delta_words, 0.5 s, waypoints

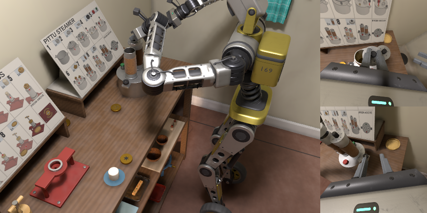R -4 802 1467, -80 59 -10, -12 0 99, 36. L -115 742 1280, -55 66 51, 68 0 74, 16. Base. Camera 1051, 0 68 74, 100 -1 0

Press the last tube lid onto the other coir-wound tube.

R right 0 L left 22 down 25 near 24 close 16
